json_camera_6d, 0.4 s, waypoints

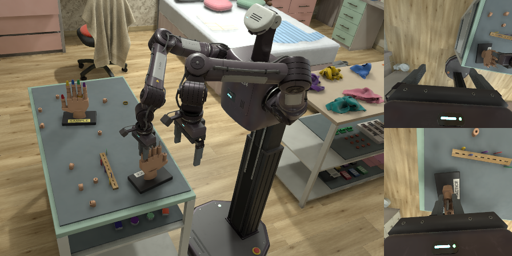R -200 110 1463, -10 80 59, -62 -51 60, 20. L -16 70 1115, -10 80 59, -51 -55 66, 110. Base. Camera 1978, 10 -80 -59
{"right": {"position": [-0.200, 0.110, 1.463], "rotation": [-0.781, 0.306, -0.545, -0.617, -0.513, 0.597], "gripper": 0.020}, "left": {"position": [-0.016, 0.070, 1.115], "rotation": [-0.854, 0.235, -0.464, -0.511, -0.549, 0.662], "gripper": 0.110}, "base": [0.000, 0.000, 0.000]}

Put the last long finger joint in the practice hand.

{"right": {"position": [-0.201, 0.115, 1.468], "rotation": [-0.781, 0.306, -0.545, -0.617, -0.515, 0.595], "gripper": 0.032}, "left": {"position": [-0.016, 0.070, 1.115], "rotation": [-0.854, 0.235, -0.464, -0.511, -0.549, 0.662], "gripper": 0.110}, "base": [0.000, 0.000, 0.000]}
